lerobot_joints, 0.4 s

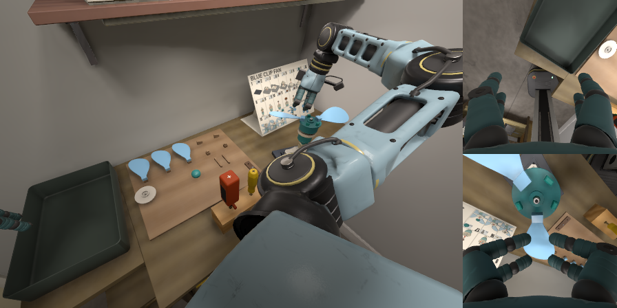R joints 61 131 -73 79 120 -85 -148, 149 -698 1059, 18 7 -98, -12 99 4, 22, tips 19 -19 109, 19 19 109, -19 19 109, -19 -19 109. L joints 106 18 -92 76 -76 96 -31, 510 46 1079, 0 0 -100, 0 -100 0, 112, tips 19 66 131, 19 -66 131, -19 -66 131, -19 66 131. Torso joints 701. Base. Head -62 45. Camera 90 -75 1404, 33 -62 -71, -88 -47 0
{"right_j1.pos": 60.5, "right_j2.pos": 131.4, "right_j3.pos": -72.7, "right_j4.pos": 78.6, "right_j5.pos": 120.0, "right_j6.pos": -84.7, "right_j7.pos": -147.7, "right_grip.pos": 19, "right_thumb_x.pos": 18.5, "right_thumb_y.pos": -18.5, "right_thumb_z.pos": 109.1, "right_index_x.pos": 18.6, "right_index_y.pos": 19.3, "right_index_z.pos": 109.3, "right_middle_x.pos": -18.6, "right_middle_y.pos": 19.2, "right_middle_z.pos": 109.3, "right_ring_x.pos": -18.6, "right_ring_y.pos": -19.2, "right_ring_z.pos": 109.2, "left_j1.pos": 105.6, "left_j2.pos": 17.8, "left_j3.pos": -92.1, "left_j4.pos": 76.4, "left_j5.pos": -76.1, "left_j6.pos": 96.1, "left_j7.pos": -30.9, "left_grip.pos": 100, "left_thumb_x.pos": 18.6, "left_thumb_y.pos": 66.1, "left_thumb_z.pos": 131.0, "left_index_x.pos": 18.6, "left_index_y.pos": -66.1, "left_index_z.pos": 131.0, "left_middle_x.pos": -18.6, "left_middle_y.pos": -66.1, "left_middle_z.pos": 131.0, "left_ring_x.pos": -18.6, "left_ring_y.pos": 66.1, "left_ring_z.pos": 131.0, "t1.pos": 700.9, "forward.pos": 0.0, "left.pos": 0.0, "turn_left.pos": 0.0, "pan.pos": -62.0, "tilt.pos": 44.9}

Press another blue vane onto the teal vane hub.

{"right_j1.pos": 54.9, "right_j2.pos": 130.3, "right_j3.pos": -65.7, "right_j4.pos": 90.4, "right_j5.pos": 119.8, "right_j6.pos": -78.7, "right_j7.pos": -126.7, "right_grip.pos": 19, "right_thumb_x.pos": 18.5, "right_thumb_y.pos": -18.5, "right_thumb_z.pos": 108.7, "right_index_x.pos": 18.6, "right_index_y.pos": 19.5, "right_index_z.pos": 109.2, "right_middle_x.pos": -18.6, "right_middle_y.pos": 19.4, "right_middle_z.pos": 109.2, "right_ring_x.pos": -18.6, "right_ring_y.pos": -19.4, "right_ring_z.pos": 109.1, "left_j1.pos": 105.6, "left_j2.pos": 17.7, "left_j3.pos": -92.2, "left_j4.pos": 76.3, "left_j5.pos": -76.2, "left_j6.pos": 96.0, "left_j7.pos": -30.9, "left_grip.pos": 100, "left_thumb_x.pos": 18.6, "left_thumb_y.pos": 66.1, "left_thumb_z.pos": 131.0, "left_index_x.pos": 18.6, "left_index_y.pos": -66.1, "left_index_z.pos": 131.0, "left_middle_x.pos": -18.6, "left_middle_y.pos": -66.1, "left_middle_z.pos": 131.0, "left_ring_x.pos": -18.6, "left_ring_y.pos": 66.1, "left_ring_z.pos": 131.0, "t1.pos": 701.5, "forward.pos": -0.1, "left.pos": 0.1, "turn_left.pos": 0.0, "pan.pos": -61.9, "tilt.pos": 44.9}
